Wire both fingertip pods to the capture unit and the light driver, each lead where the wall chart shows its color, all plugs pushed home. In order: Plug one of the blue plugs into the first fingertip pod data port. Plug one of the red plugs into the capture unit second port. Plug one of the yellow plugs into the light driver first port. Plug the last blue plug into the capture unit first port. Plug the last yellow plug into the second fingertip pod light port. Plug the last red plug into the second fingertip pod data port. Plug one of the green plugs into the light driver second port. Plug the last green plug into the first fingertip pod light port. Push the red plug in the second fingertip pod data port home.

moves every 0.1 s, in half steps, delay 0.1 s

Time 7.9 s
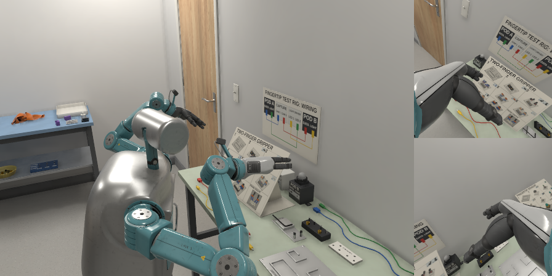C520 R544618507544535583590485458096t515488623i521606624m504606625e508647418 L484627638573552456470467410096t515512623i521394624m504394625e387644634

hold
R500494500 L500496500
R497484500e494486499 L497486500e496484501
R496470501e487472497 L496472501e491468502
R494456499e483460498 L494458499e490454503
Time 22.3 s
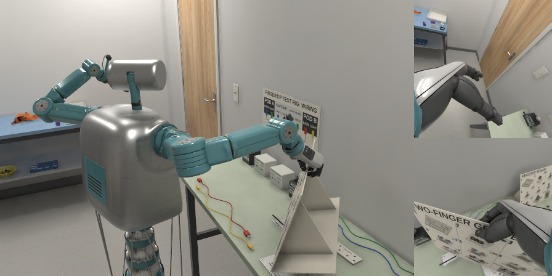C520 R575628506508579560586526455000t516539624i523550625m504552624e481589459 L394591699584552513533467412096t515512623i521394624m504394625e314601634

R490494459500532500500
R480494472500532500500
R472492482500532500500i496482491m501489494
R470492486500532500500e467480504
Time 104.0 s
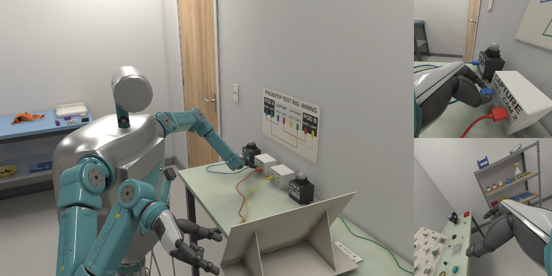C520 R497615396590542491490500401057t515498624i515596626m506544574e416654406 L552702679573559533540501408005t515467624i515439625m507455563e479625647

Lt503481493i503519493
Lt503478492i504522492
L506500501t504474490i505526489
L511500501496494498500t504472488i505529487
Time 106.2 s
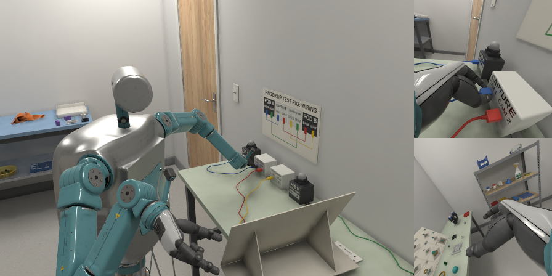C520 R497615396590542491490500401057t515498624i515596626m506544574e416654406 L554702680573559534544497410008t514468624i516435626m507455563e480626647

Lt501509500i500492499m500501505
Li500495499m500502507
Li499498500m500501507
L499498498t500500501i499502500m500500507
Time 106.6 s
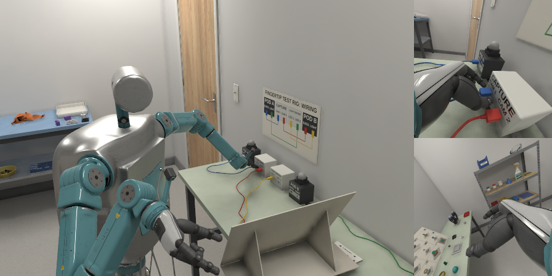C520 R497616396590542491490500401057t515498624i515596626m506544574e416654406 L555702680573559534544497410018t515476624i516428625m507457569e480626647

L492488496t501496500i500501500
L485478491t501489498i501508498m500499500
L477466478500506500500t500498500i500501500m500500501
L473460460499514498500t500495499i500506499m500500499
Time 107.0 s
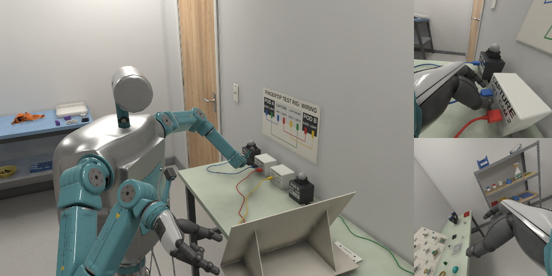C520 R497616396590542491490500401057t515498624i515596626m506544574e416654406 L552699678573559534543497410011t516470623i516433624m507456573e477621649

L473464442499522498500t499506501i499498501m499500502
L479476427499530498500
L485488419499536498500
L485496416500538497500
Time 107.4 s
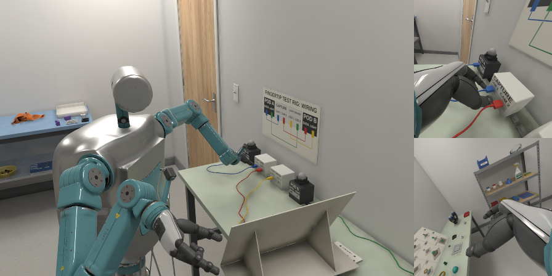C520 R497615396590542491490500401057t515498624i515596626m506544574e416654406 L547692664579559519526496404015t515474624i515432625m506457574e472613652

L485500416500540497500
L487502418499540498500
L488502416499538498500
L488502416497538497500
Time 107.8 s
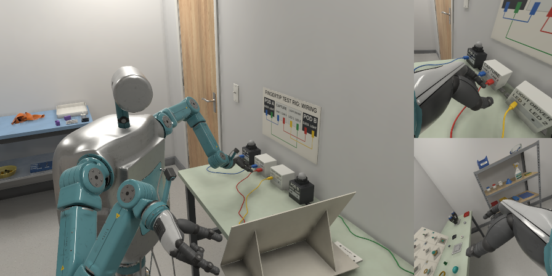C520 R497616396590542491490500401057t515498624i515596626m506544574e416654406 L544692645582558496497496400016t515475624i515431625m506456574e471611653

L488502416497538497500
L487500418500538497500
L487502418500540497500
L488502416499540498500
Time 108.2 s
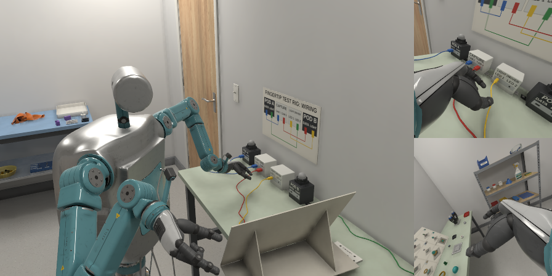C520 R497615396590542491490500401057t515498624i515596626m506544574e416654406 L541692626578556473469496405016t515475624i515431625m506456574e471612653

L491502417497538497500
L491502417497538497500
L488502416499538498500
L489500418500538497500
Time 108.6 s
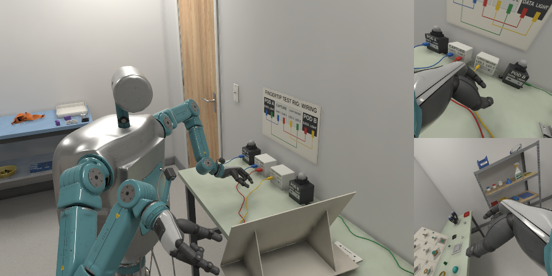C520 R497616396590542491490500401057t515498624i515596626m506544574e416654406 L538692607568554451444496418016t515475624i515431625m506456574e472615652

L491502417500540497500
L490502415499540498500
L490500415499538498500
L491500417497538497500
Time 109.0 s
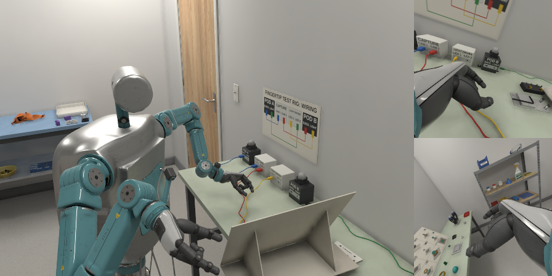C520 R497615396590542491490500401057t515498624i515596626m506544574e416654406 L535693588552553433422497437016t515475624i515431625m506456574e473619651

L493502415497538497500
L493502415499538498500e521520488
L491500414499538498500
L493500415500538497500
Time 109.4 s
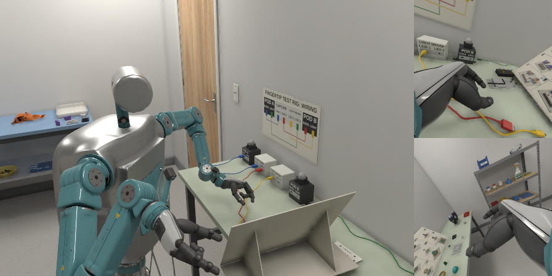C520 R497615396590542491490500401057t515498624i515596626m506544574e416654406 L533693569532552421408498461016t515475624i515431625m506456574e477624648

L491504417500538497500e535520476
L492506418499536498500e547514469
L494514427499528498500e549518465
L492526437500518500500e540528464
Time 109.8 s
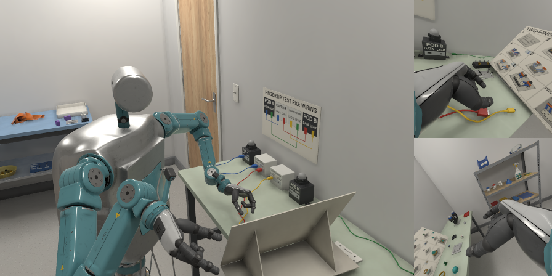C520 R497615396590542491490500401057t515498624i515596626m506544574e416654406 L530694551511551415401500488016t515475624i515431625m506456574e486629642

L493530454500508500500e529530469
L496528470
L497520484
L499510493500500500500
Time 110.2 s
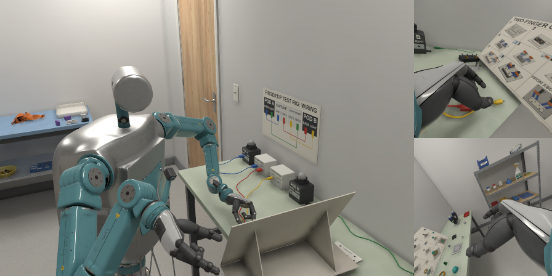C520 R497615396590542491490500401057t515498624i515596626m506544574e416653406 L528700541506551414400500493016t515475624i515431625m506456574e491634637

hold
L500500500
hold
hold
L500508487
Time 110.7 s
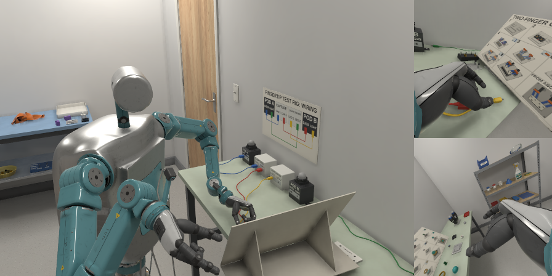C520 R497616396590542491490500401057t515498624i515596626m506544574e416653406 L528700541506551414400500493016t515475624i515431625m506456574e491635636

L500518472t501497500i500502500e522514474
L498526457i501503500e532522460
L499530452t501489498i501511498m500500498e532526453
L500528459t500499500i500501500m501500500
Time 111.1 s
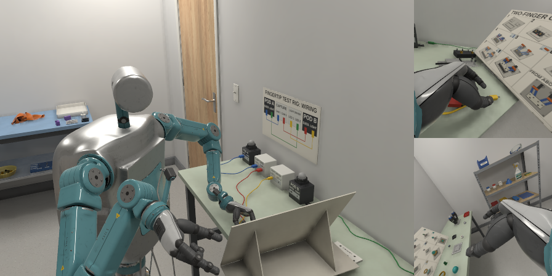C520 R497616396590542491490500401057t515498624i515596626m506544574e416654406 L528706533506551414400500493011t515471624i516435625m506456574e496639628

L500522472t501492498i501508498m500500498e519516466
L500514484t499503501i499497501m500500501e515506477
L501506492500502500500e513498487
hold
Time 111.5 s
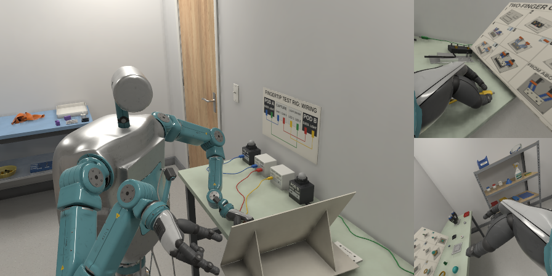C520 R497616396590542491490500401057t515498624i515596626m506544574e416654406 L528709528505551414400500494008t515469624i516437625m506457574e499641623

L500502500
L500500500t500501500
Lt500497500i500503500
Lt500495500i500505500
hold
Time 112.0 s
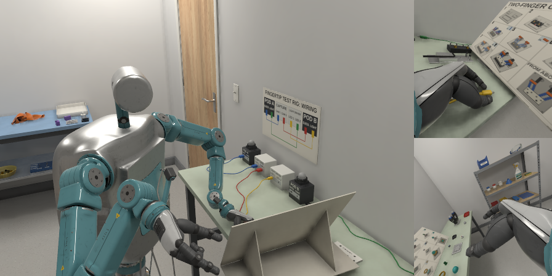C520 R497615396590542491490500401057t515498624i515596626m506544574e416654406 L528709528505551414400500494007t515469624i515437626m506456574e500641623

Lt500498500
Lt501494498i501507498m500500499
Lt501488496i502513495m500500497
Lt502484495i503517494
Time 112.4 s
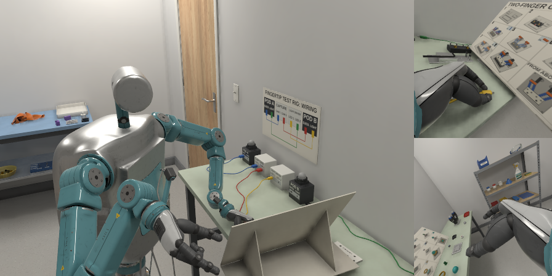C520 R497616396590542491490500401057t515498624i515596626m506544574e416654406 L528709528505551414400500494001t515465624i516442625m506456573e500641623

Lm500500497
Lt502484494m500500497
Lt501485495i502514495m500500497
Lt501487496i502512496m500500497
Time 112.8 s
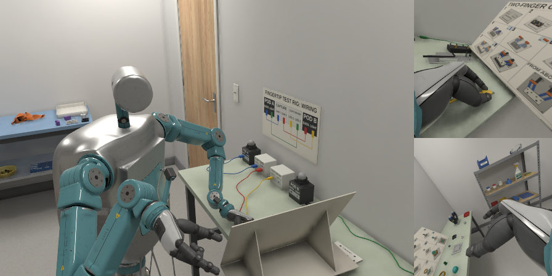C520 R497616396590542491490500401057t515498624i515596626m506544574e416654406 L528709528505551414400500494000t515465624i516442625m506456569e500641623

L500498500t501490497i502510496m500500497
L500490500t501491497i501509496m500500497
L500476500t501492498i501508497m500500497
L503456503t501493498m500500497e509466511
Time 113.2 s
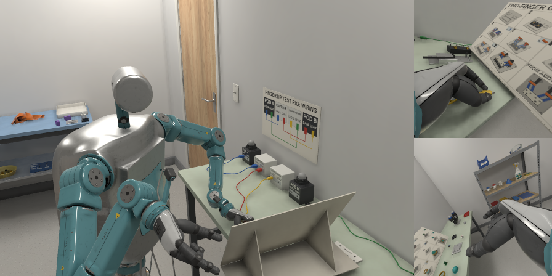C520 R497616396590542491490500401057t515498624i515596626m506544574e416654406 L528707528505551414400500494001t515465624i516442625m506456566e500640624

L504440507497498500500t501490497i501510497m500500497e516450513
L507428518494496499500i502510497m500499498e502448527
L513422531492494499500t502489497i502511497
L518418544487492497500i502510497m500499499
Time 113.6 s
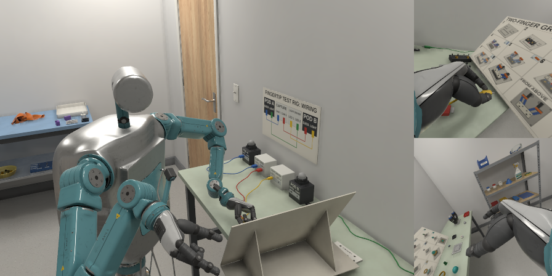C520 R497616396590542491490500401057t515498624i515596626m506544574e416653406 L530692532508548413400500491001t515465624i516442625m506455563e500629630

L523416553483490498500t501491497
L526416556482490497500t501492498i501508497
L526420556482488497500t501494498i501507497
L524432558485484497500t501495498i500506498
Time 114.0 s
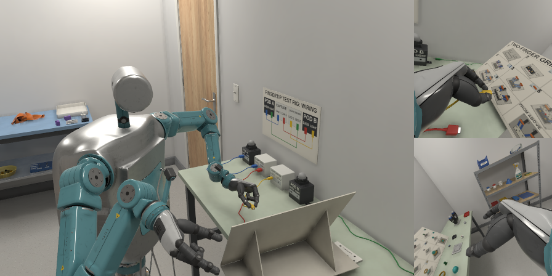C520 R497616396590542491490500401057t515498624i515596626m506544574e416654406 L536673544516536408401500483002t515465624i516442625m506455563e489620642

L522450562489480499500i500505498m500500501
L523474566492474499500t501492498i501507498
L526492569496468498500t501490497i502510497
L526504569500464500500t501488496i502512496
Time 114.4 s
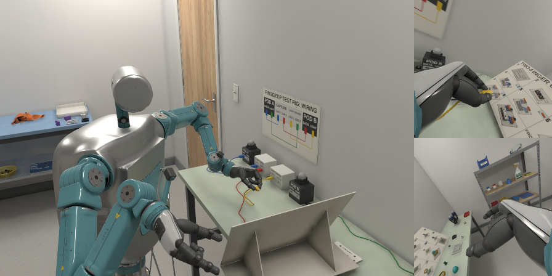C520 R497616396590542491490500401057t515498624i515596626m506544574e416654406 L542666558534531411406500465002t515465624i516442625m506455563e480616648

L524508571501462502500t501489497m500500499
L523510569501462502500i501511496
L524510571500462500500t501490497
L526510569502464499500t501491497i501509497
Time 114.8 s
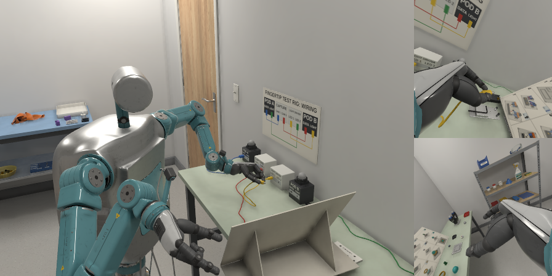C520 R497615396590542491490500401057t515498624i515596626m506544574e416654406 L548668574557531424420499440002t515465624i516442625m506455563e477616650

L526510566501464502500t501488496i502512496m500500501
L526512559501462502500t503478492i504521491
L526514551501462502500t504471487i506529486
L528520534501462504500t504471486i506529485e539516478
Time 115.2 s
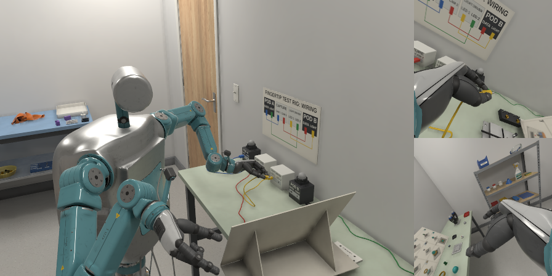C520 R497615396590542491490500401057t515498624i515596626m506544574e416654406 L554670588575532442439499421000t516464624i516442625m507455563e479617649

L527526517501462507500t503471486i506530485e557516466
L527528504501464507500m500500499e564522455
L526530497504464507500
L526532494502464509500
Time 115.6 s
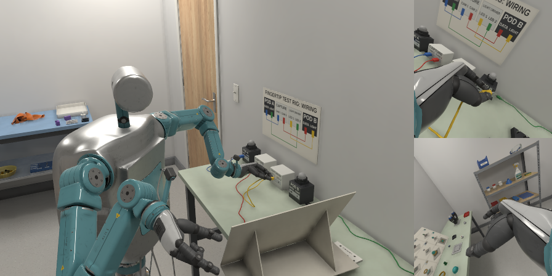C520 R497615396590542491490500401057t515498624i515596626m506544574e416653406 L560677591586537465463497407000t515463623i516442625m507455563e492622640

L527530496502464509500
L527530496502462509500
L527530496502462509500
L529530494501464507500
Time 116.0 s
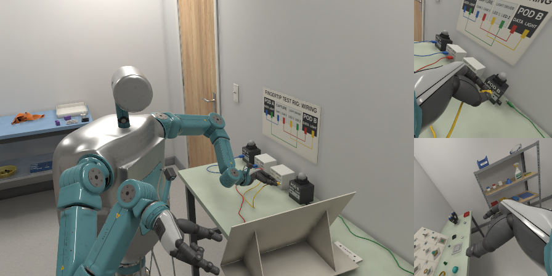C520 R497616396590542491490500401057t515498624i515596626m506544574e416653406 L566684591590543489490497401000t515463623i516442625m507455562e502628627

L530530496501464507500
L529532497502464509500
L527532496502464509500
L530530496501466507500
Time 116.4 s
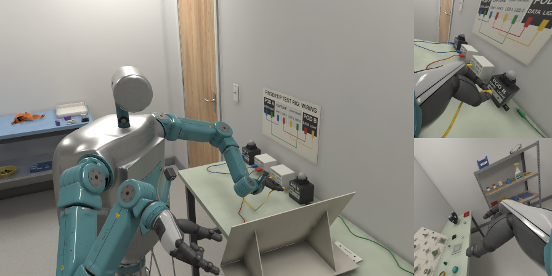C520 R497615396590542491490500401057t515498624i515596626m506544574e416653406 L573691591587548514517498401000t515463623i516442625m507455562e509634613

L530532499501468507500
L530534501499476506500
L529534504498484504500
L528530508500490503500
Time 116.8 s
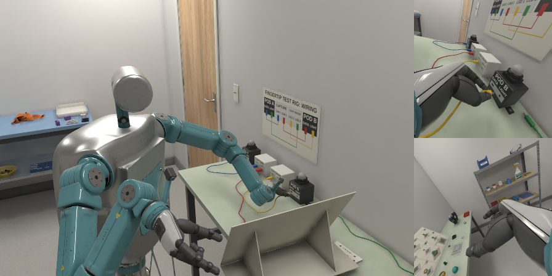C520 R497616396590542491490500401057t515498624i515596626m506544574e416653406 L579698592580551530535499406000t515463623i516442625m507455562e512640600

L522524508
L514514504
hold
L501502502
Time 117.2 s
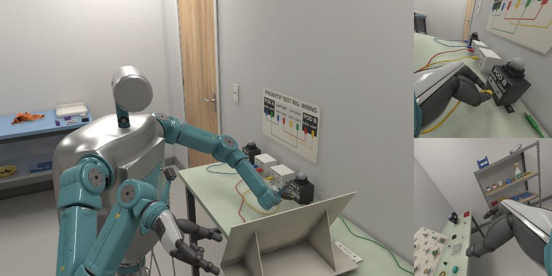C520 R497615396590542491490500401057t515498624i515596626m506544574e416653406 L582702593580552531537499407000t515463623i516442625m507455562e512642596

hold
L500500500
hold
hold
L506500501500494500500
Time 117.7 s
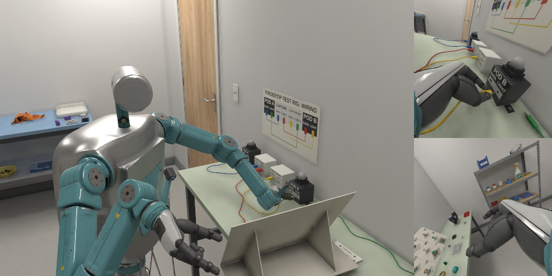C520 R497616396590542491490500401057t515498624i515596626m506544574e416654406 L582702593580552531537499407000t515463623i516442625m507455562e512642597

L510500500502488499500
L510500500502488499500
L507500502500490500500
L507500502
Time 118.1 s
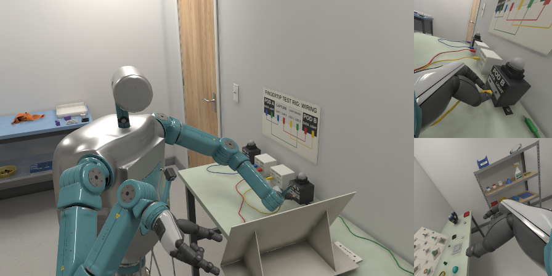C520 R497616396590542491490500401057t515498624i515596626m506544574e416653406 L584702594577551538544500410000t515463623i516442625m507455562e512643591

L507500502
L508500504
L508500504
hold
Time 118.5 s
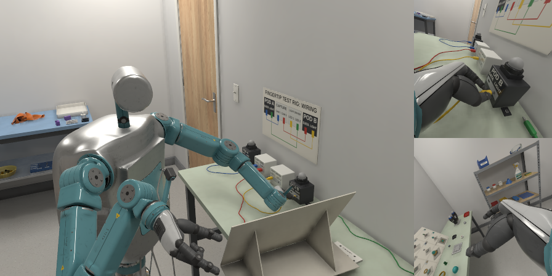C520 R497615396590542491490500401057t515498624i515596626m506544574e416653406 L586702594577551538545500411000t515463623i516442625m507455562e512643589

hold
Lt505472487i506530484
hold
L506500501
L511500501496494498500
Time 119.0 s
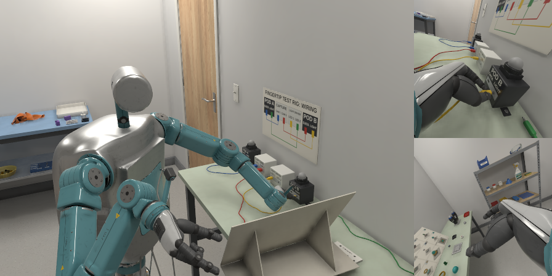C520 R497615396590542491490500401057t515498624i515596626m506544574e416653406 L586702594577551538545500411000t515463623i516442625m507455562e512643589

L518500503492490496500
L522500505
L524500507
L522500508
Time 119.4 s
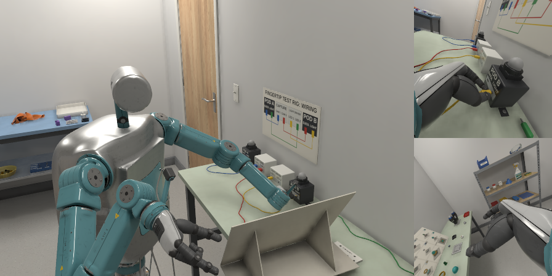C520 R496615396590542491490500401057t515498624i515596626m506544574e416653406 L587702594575552541549496413000t514463623i516442625m507455562e512643585

L519502508
L512502505
L501500502
hold
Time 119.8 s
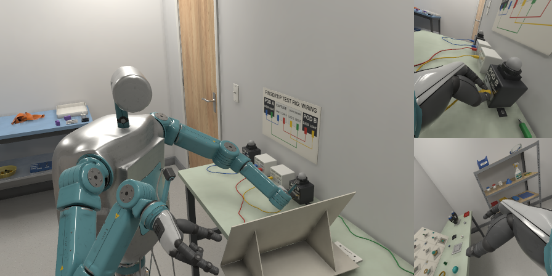C520 R497615396590542491490500401057t515498624i515596626m506544574e416654406 L588702595575552540549496413000t513462623i516441625m507455562e512643585

hold
Lt505472487i506531485
hold
hold
L503502500
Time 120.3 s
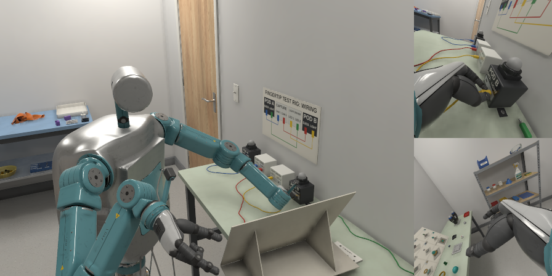C520 R497615396590542491490500401057t515498624i515596626m506544574e416653406 L588702595576552540549496413000t513462623i516441626m507455562e512643586

Lt504479491i505524489
Lt501493498i501509498
Lt500501500i500499500
Lt500501500i500499500
Lt500502500i500499500
L500502500t500502500i500499500
